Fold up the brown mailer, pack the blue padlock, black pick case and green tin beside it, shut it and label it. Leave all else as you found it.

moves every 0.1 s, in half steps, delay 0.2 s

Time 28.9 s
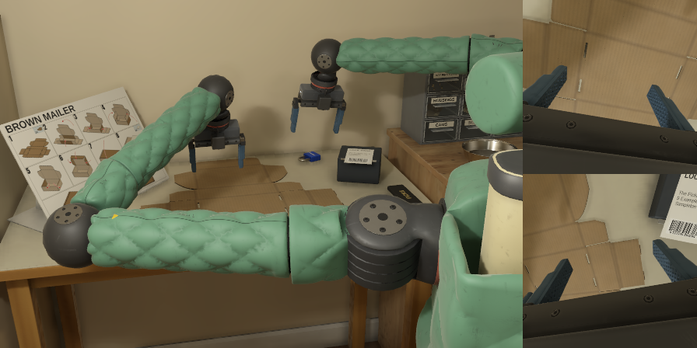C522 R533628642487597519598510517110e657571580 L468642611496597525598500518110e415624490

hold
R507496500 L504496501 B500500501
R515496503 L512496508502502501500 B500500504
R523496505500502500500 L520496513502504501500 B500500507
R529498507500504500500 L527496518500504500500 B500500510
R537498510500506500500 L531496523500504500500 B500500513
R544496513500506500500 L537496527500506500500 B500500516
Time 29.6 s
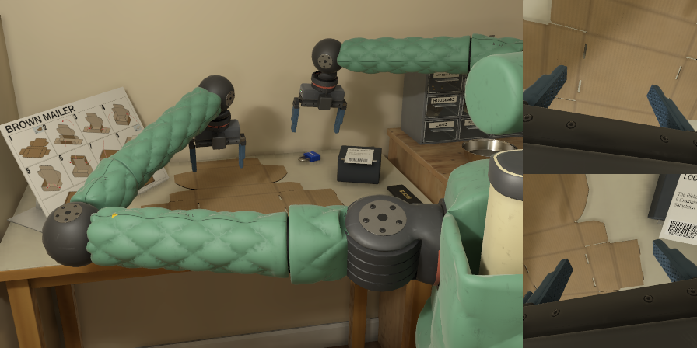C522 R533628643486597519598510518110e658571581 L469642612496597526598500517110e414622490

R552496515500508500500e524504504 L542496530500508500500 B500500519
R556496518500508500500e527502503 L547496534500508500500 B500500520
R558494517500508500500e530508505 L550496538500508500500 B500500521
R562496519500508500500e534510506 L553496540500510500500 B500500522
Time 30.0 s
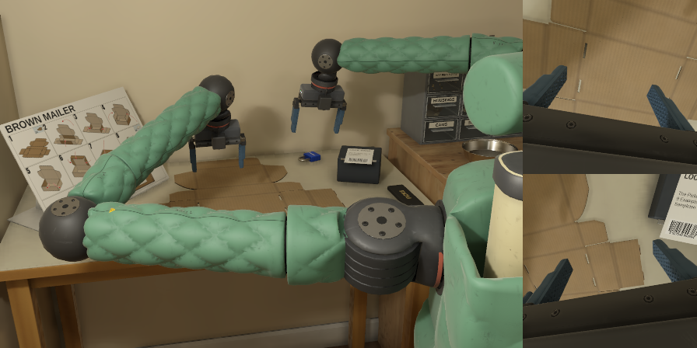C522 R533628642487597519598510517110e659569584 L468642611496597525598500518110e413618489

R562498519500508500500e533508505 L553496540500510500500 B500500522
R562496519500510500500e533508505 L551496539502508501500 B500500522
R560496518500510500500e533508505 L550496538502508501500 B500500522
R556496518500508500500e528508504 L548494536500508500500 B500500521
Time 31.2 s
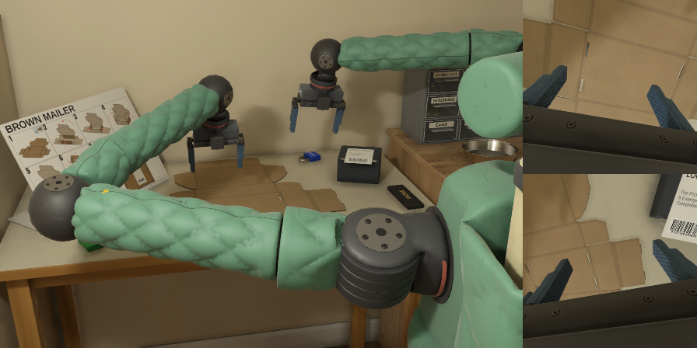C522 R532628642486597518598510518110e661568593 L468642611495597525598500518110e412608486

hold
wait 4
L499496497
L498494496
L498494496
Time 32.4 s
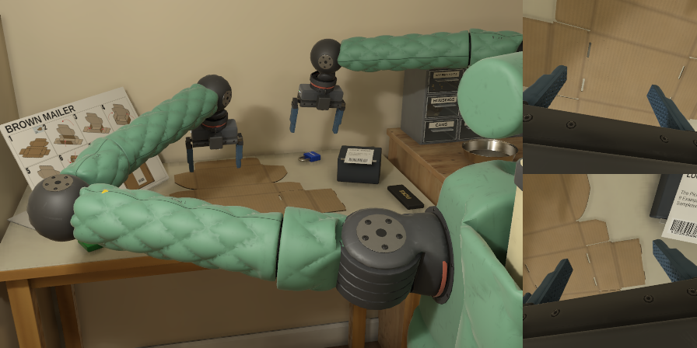C522 R532628642486597518598510518110e661568593 L466641610494597525598501519110e412608485

L494492494500498500500
L493490493
L491494492501498503500
L490494493e499494497
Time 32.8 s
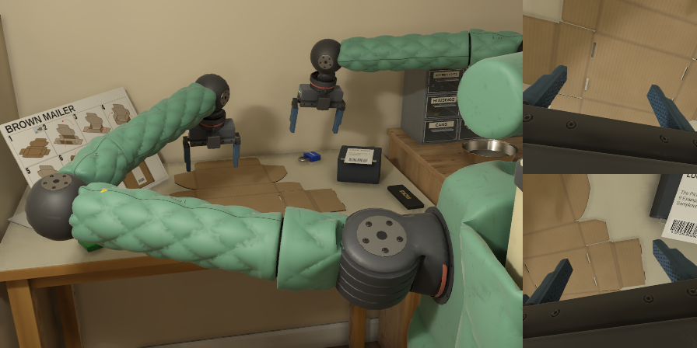C522 R532628642486597518598510518110e661568593 L464640609494597525598501520110e412607484

L490492493499498502500e502488501
L489490491e502492501
L489492491502496501500e501496498
L486492488502496501500e501496496
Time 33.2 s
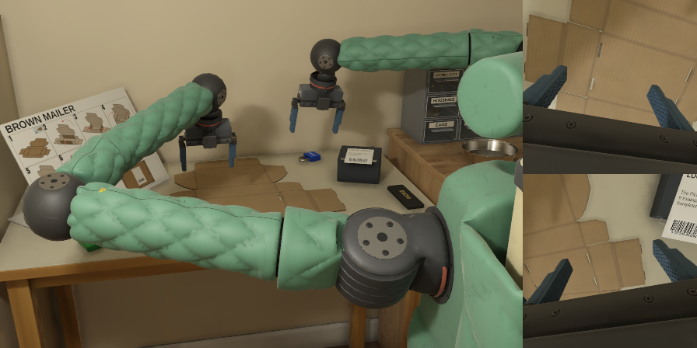C522 R532628642486597518598510518110e661568593 L461639608492597525598502522110e412605482

L486490488e501494496
L485492490499498502500
L485492490499496502500
L484492487502496501500e500496493
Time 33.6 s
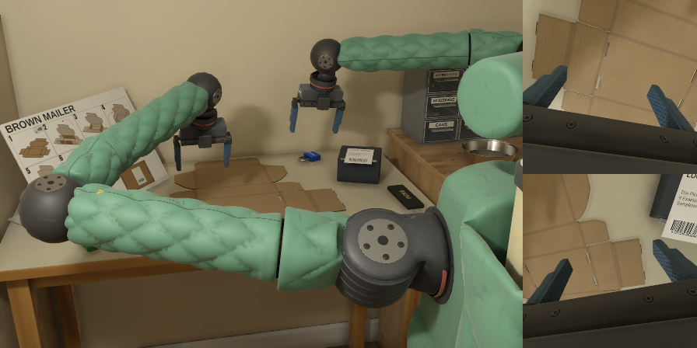C522 R532628642486597518598510518110e661568593 L458639606491596525597503524110e411605479

L483492486502496501500e499496490
L484492487501496503500e500492493
L484494487499496502500e501494496
L486492486500496500500e500498493
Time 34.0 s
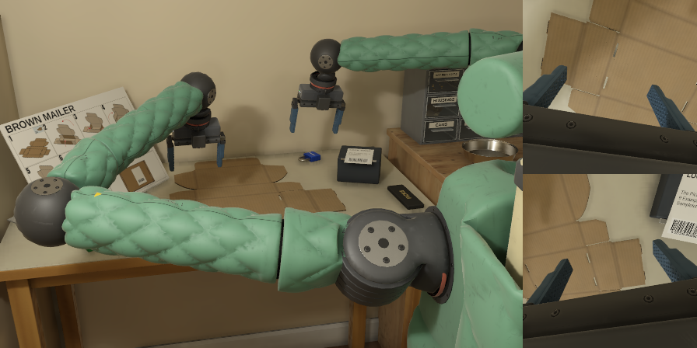C522 R532628642486597518598510518110e661568593 L454638604489596525596504527110e411604475

L484494485500496500500e499498490
L481494485e500498493
L483494486500496500500e500496493
L484496485e499498490
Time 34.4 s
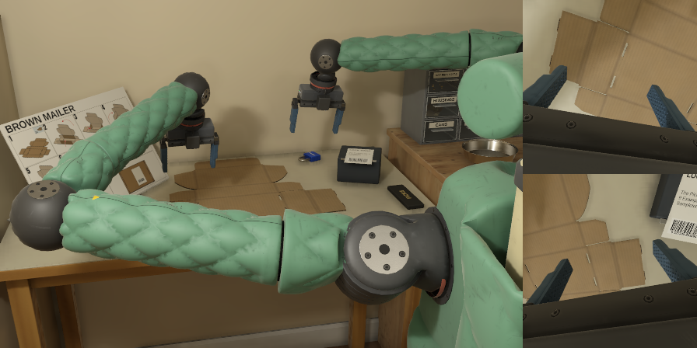C522 R532628642486597518598510518110e661568593 L450637601489596525596504529110e411605471

L484496485500496500500e499498490
L484496485500496500500e499498490
L484496485500496500500e499500490
L484498485500496500500e500502493
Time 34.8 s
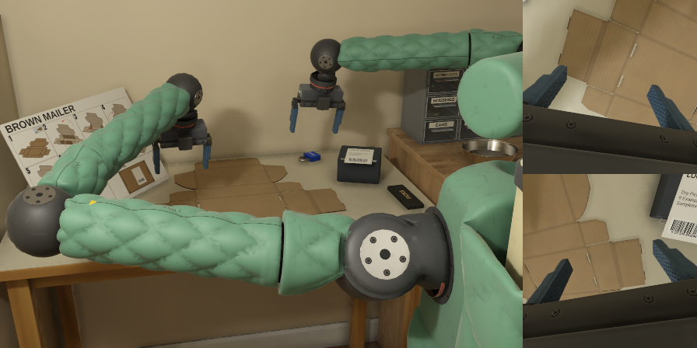C522 R532628642486597518598510518110e661568593 L446637598488596524595503532110e410606468

L484498485500496500500e498506492
L486500486500496500500e498504492
L487502487500496500500e500498493
L487502487501496498500e500504493
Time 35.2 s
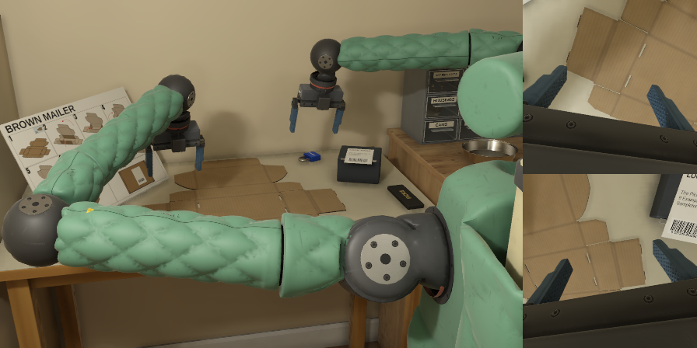C522 R532628642486597518598510518110e661568593 L442638595488596524594503535110e410608464

L490500486e500504493
L490502486501498498500e500504493
L492502487501498498500e501502496
L492504487499498497500e501498496
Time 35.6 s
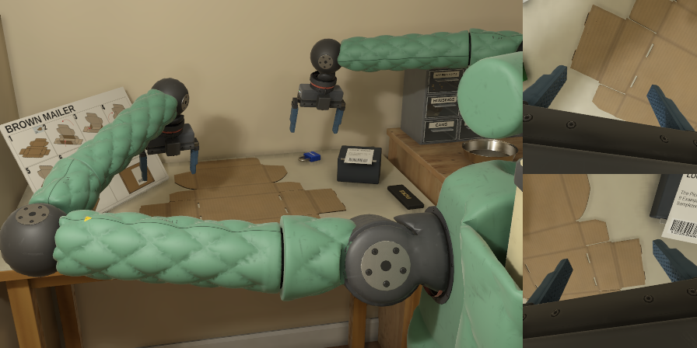C522 R532628642486597518598510518110e661568593 L439639593489596525593501537110e409611461

L493504488499498497500
L494506491
L496508492499498497500
L498506492
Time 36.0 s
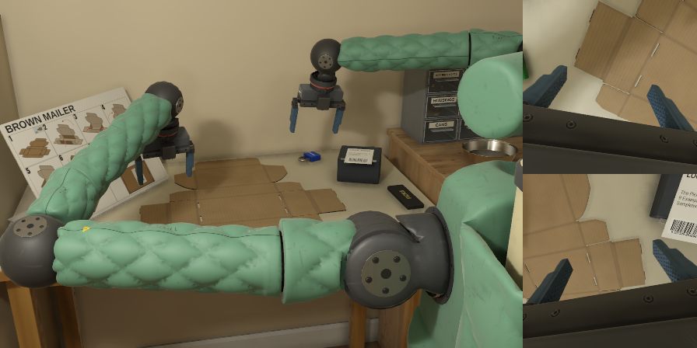C522 R532628642486597518598510518110e661568593 L437641591490597524592500538110e409616459

L500506493501498498500
L502506494501498498500
L502508494499500497500
Re483510503 L503508495499500497500e499506504
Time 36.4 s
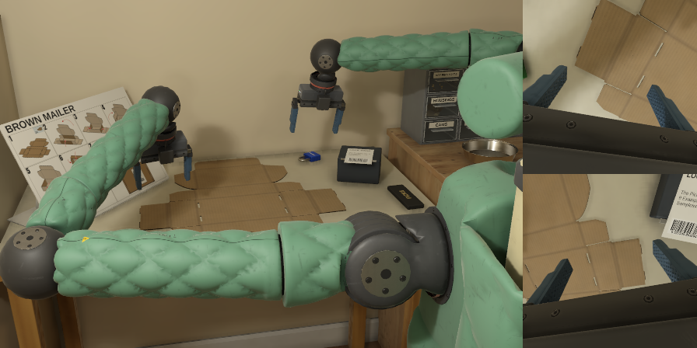C522 R532628642486597518598510518110e661568593 L436643590492597524592498540110e409620458

L503508495499500497500e499520504
L507508497501500496500e499528512
L510512499e501528513
L512510501499502497500e502524516
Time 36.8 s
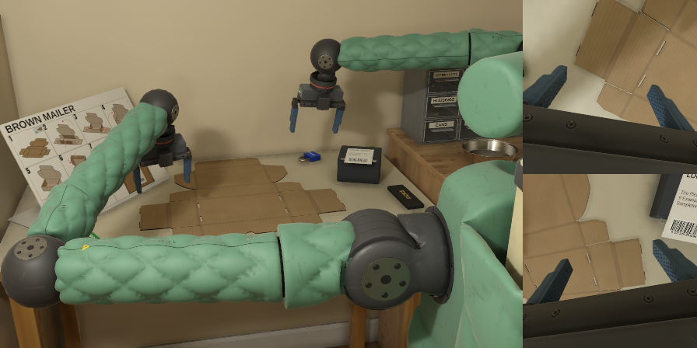C522 R532628642486597518598510518110e661569593 L436645590494597524592496540110e409626459

L511484502503502499500e498430489
Re483514503 L512510501499502497500e497448493
L515510503499502497500e498506511
L517518504501502496500e501544520
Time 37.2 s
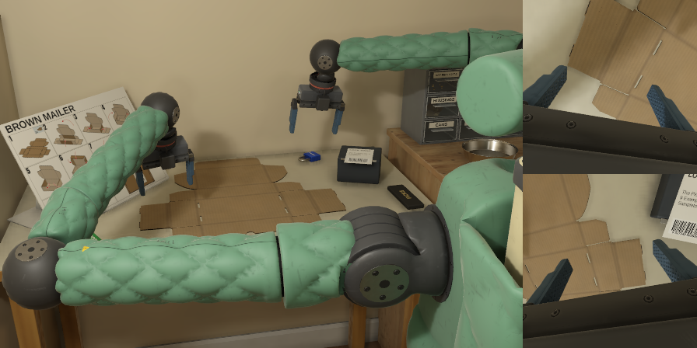C522 R533628642486597519598510518110e661568593 L439647592496597524592494538110e409621459

L516508508e500554529
L516506508499504497500e500546529
L519500508e502542530
L521498509501504498500e502532530
